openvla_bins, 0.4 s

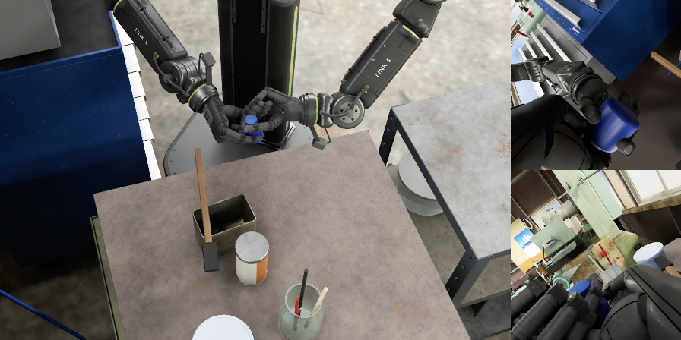R 4 -76 1307, 96 26 12, -16 83 -53, 12, tips 14 23 104, 14 55 105, 5 39 52, -8 36 47, -18 35 42. L -21 -87 1274, -75 48 -44, 65 63 -42, 0, tips 14 -31 102, 15 -39 100, 5 -39 51, -8 -34 48, -18 -34 44. Camera 1349, 1 -56 -83

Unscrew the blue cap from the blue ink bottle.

124 129 129 130 139 145 1 128 128 128 128 128 128 128 128 128 128 128 128 128 128 128 130 128 129 128 115 105 0 128 128 128 127 126 130 128 128 128 128 127 127 128 128 128
